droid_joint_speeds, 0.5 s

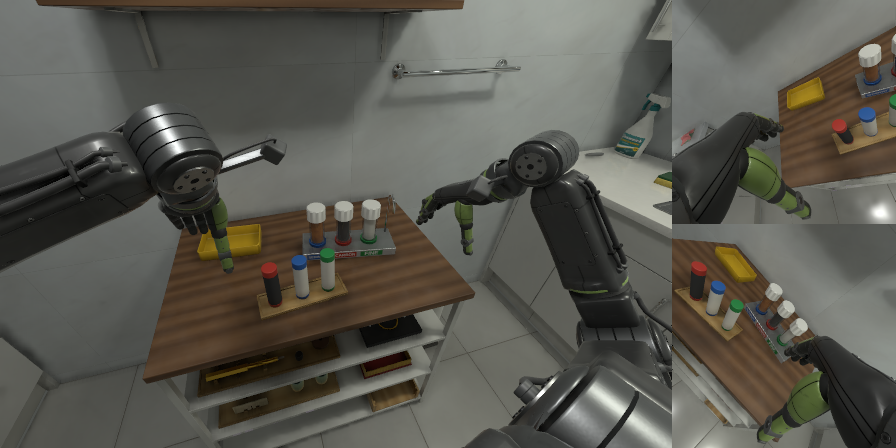R joints 0 60 43 119 70 -103 7, 349 -470 269, 1 0 -100, 100 0 1, 96, tips 15 -12 123, 21 106 124, 4 106 125, -13 107 122, -28 104 102. L joints 102 6 -79 91 65 -97 81, 483 -69 327, 0 0 -100, -100 0 0, 96, tips 15 12 123, 21 -106 124, 4 -106 125, -13 -107 122, -28 -104 102. Torso joints 394. Base. Head -32 36. Camera 87 -46 618, 68 -43 -59, -53 -85 0

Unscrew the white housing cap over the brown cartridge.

[0.00, -0.01, 0.02, 0.02, 0.00, -0.02, 0.00, 0.00, 0.000, 0.000, 0.000, 0.000, 0.000, 0.000, 0.000, 0.000, 0.000, 0.000, 0.000, 0.000, 0.000, 0.000, 0.000, 0.00, 0.01, 0.00, 0.02, 0.00, -0.01, 0.01, 0.00, 0.000, 0.000, 0.000, 0.000, 0.000, 0.000, 0.000, 0.000, 0.000, 0.000, 0.000, 0.000, 0.000, 0.000, 0.000, 0.000, 0.212, -0.103, -0.305, 0.00, 0.00]
